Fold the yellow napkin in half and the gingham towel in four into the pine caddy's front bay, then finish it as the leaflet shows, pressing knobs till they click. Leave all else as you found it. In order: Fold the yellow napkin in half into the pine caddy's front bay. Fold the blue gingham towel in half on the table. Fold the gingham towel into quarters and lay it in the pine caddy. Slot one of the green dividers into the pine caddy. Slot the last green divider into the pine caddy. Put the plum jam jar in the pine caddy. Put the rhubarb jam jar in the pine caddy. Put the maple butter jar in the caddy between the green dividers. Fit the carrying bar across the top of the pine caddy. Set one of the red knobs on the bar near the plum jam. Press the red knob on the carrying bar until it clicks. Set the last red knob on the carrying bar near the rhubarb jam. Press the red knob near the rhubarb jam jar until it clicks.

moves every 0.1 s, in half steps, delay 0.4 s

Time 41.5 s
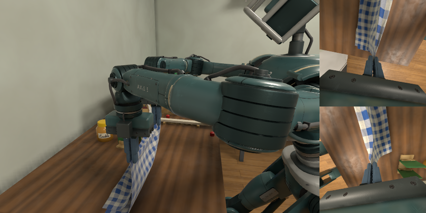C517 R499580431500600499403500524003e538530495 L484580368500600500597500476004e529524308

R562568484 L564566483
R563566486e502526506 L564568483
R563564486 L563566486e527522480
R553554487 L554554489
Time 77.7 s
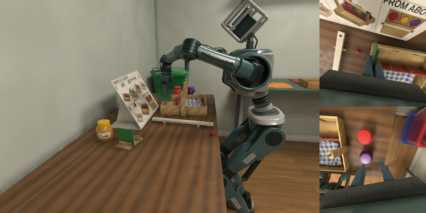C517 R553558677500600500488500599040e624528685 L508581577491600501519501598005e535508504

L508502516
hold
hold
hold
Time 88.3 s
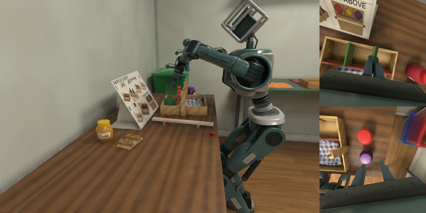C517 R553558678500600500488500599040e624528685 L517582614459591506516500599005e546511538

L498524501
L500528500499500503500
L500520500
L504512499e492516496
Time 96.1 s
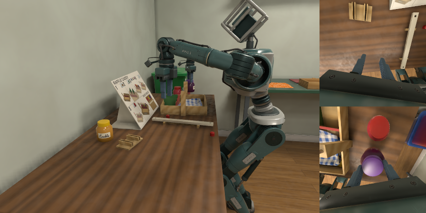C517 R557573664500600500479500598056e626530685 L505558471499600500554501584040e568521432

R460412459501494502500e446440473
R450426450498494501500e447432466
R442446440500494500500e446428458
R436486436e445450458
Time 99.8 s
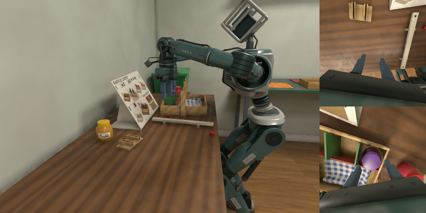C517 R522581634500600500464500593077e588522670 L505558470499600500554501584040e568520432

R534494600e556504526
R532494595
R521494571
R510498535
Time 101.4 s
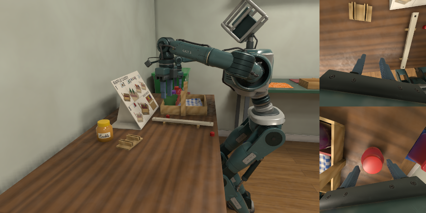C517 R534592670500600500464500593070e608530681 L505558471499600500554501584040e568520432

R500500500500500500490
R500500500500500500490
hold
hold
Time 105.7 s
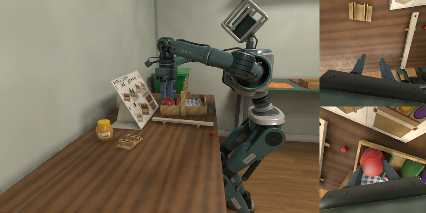C517 R511591581500600500464500593061e562524635 L505558470499600500554501584040e568520432

R506444511 L448514508500488513500
R513422531500502500500 L420522514501482521500
R525428563500506500500 L406526517501478525500
R535442585500508500500e548466574 L398526518503476526500
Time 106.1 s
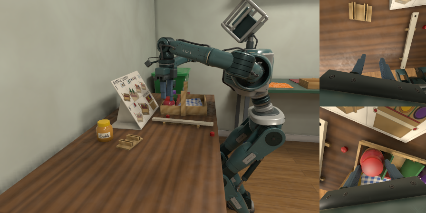C517 R512589581500600500464500593068e562523636 L503558471498600500554501584045e567520432

R540452598500508500500e556470580 L396524518504474528500
R542458600502506499500e562478578 L398524518506474528500
R543464601501506497500e564488572 L398526518506476528500
R543468601499508498500e570494570 L398526518508478529500
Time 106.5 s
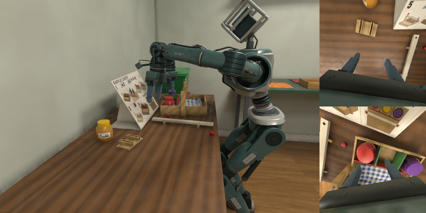C517 R518573595499600500469500595068e569516646 L482564475480598500538508592078e560519438

R543470601500508500500e570498564 L398524518508478529500
R544472603502508499500e572502559 L398524518510476528500
R542474604502506499500e575506554 L398524518510478528500
R544480603500506500500e573512548 L402524516512480528500
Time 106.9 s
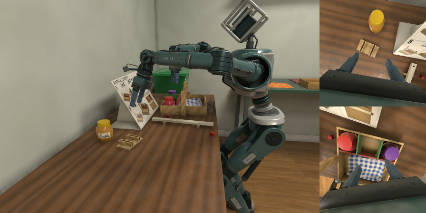C517 R526567613500600500473500596068e583513662 L464569478464593499522509597078e552520445

R544482605500508500500e576516545 L408520516511480526500
R544484605502508499500e573516537 L432514512509486520500
R543488606502508499500e568518531 L467506508504494511500
R544490605502508499500e567520527
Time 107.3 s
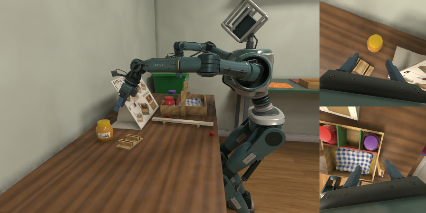C517 R535561635499600500478500597068e599514674 L443574482447585499505504600078e543523456

R546492604500508500500e563522522
R544496603500508500500e557522518 L499500498
R540498598500506500500
R531498574502504499500
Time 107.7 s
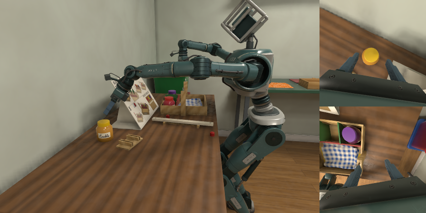C517 R546558660499600500484500599068e614518681 L434576484440580499498500600078e539526461

R515500537
hold
hold
hold
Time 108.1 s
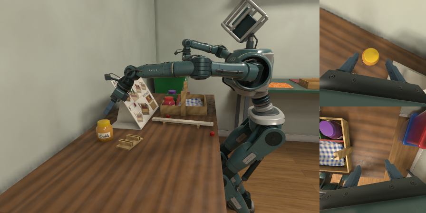C517 R553558677499600500488500599068e625523684 L434576483439580499498500600078e539526461

hold
L478534499
L459566498
L462582501
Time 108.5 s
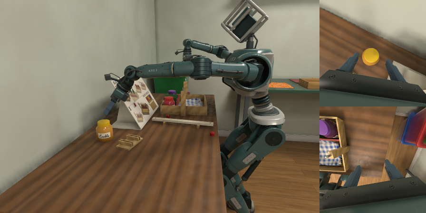C517 R553558678500600500488500599068e626523684 L434576483440580499498500600078e539526461

L478568499500498500460
L491540499501500502460
L497516499501500502460
L498502501500500500460
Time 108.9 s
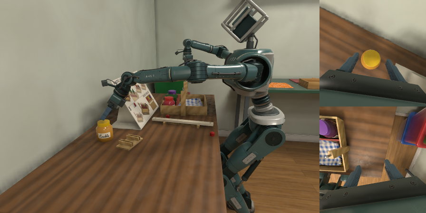C517 R553558678500600500488500599068e626523684 L428589483440580499498500600078e535533469

L500500500500500500460
L500500500500500500490
L500500500500500500490
L500500500500500500490
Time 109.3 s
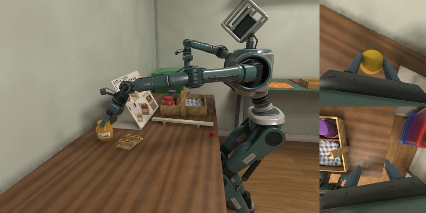C517 R553558678500600500488500599068e626523684 L427592483439580499498500600057e534537471

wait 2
L511464507500502500500e507468483
L524428515499504498500
L540400524500506500500
L555400533500510500500
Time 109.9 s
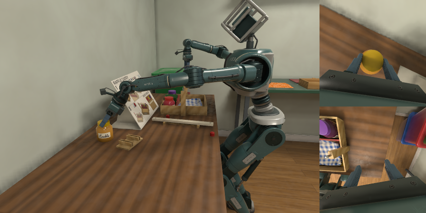C517 R553558678500600500488500599068e626523684 L427592483439579499498500600057e534537471

L562402535500512500500
L563404539499512498500
L564406541499512498500e533456467
L566410546502512499500e531454474
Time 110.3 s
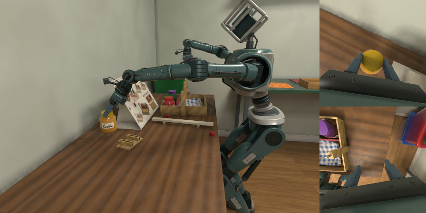C517 R553558678500600500488500599068e626523684 L436574489441580502504501600057e539525462

L570416551502514499500
L572424557500514500500
L572432563500514500500
L573438572500514500500
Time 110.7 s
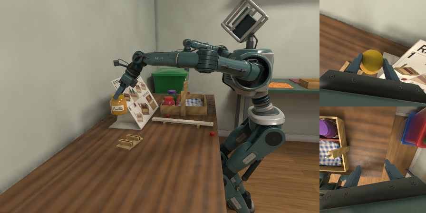C517 R553558678500600500488500599068e626523684 L450555497442581507512500599057e545516454

L575448579502514499500e511472502
L575458584502514499500e508470510
L574468588500514500500e502472516
L574476592500514500500e497474522
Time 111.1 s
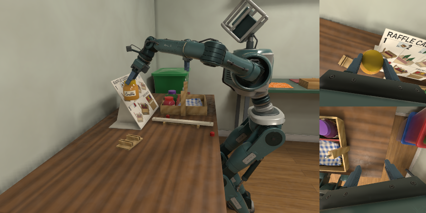C517 R553558677500600500488500599068e625523684 L463544508444582511521501598057e550510452

L572486593500512500500e493474528
L569494592500512500500e491476533
L568496594501512502500e490474538
L568498594501512502500e488474545
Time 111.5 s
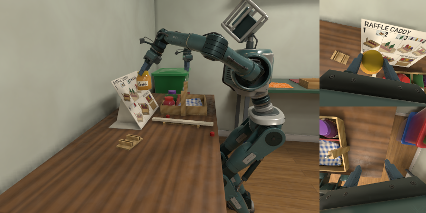C517 R553558678500600500488500599068e625523684 L479538526445582517530500595057e550504455

L568498594502512499500e489474551
L568500594502514499500e488476555
L564506596501514502500e488478562
L561514597501514502500e487480569
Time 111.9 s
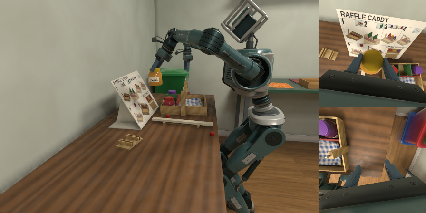C517 R553558678500600500488500599068e626523684 L495537548447582522539500592057e548499463

L552526596501512502500e484488574
L545536596501514502500e482496579
L537548595501514502500e480506580
L527556592503514501500e482514579
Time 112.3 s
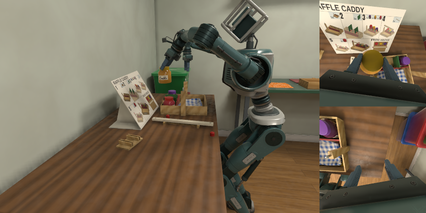C517 R553558678500600500488500599068e625523684 L507539566449581527547500588057e545494476

L516568586501514502500e481524577
L508574580501514502500e482534574
L501576572501512502500e483540566
L496570559501510502500e486540556
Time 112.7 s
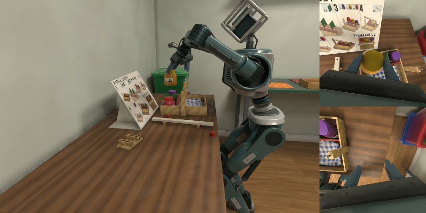C517 R553558678500600500488500599068e626523684 L515549586451581533555500583057e541495493

L494542532e492524531
hold
L497496499
L499496498
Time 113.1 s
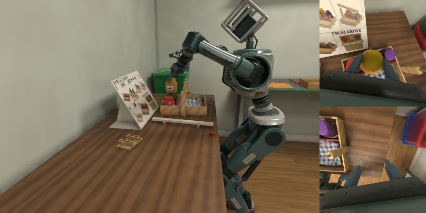C517 R553558678500600500488500599068e625523684 L516565602453580537563500578057e538503508

hold
hold
L499496498
L499496496
hold
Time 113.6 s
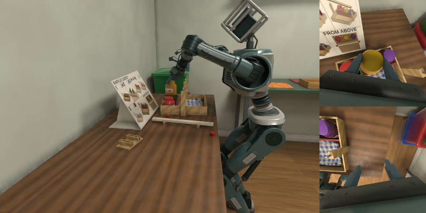C517 R553558678500600500488500599068e625523684 L515567603453580538563500578057e538504509

hold
hold
L501532504
L499568504
L499590504e486542520
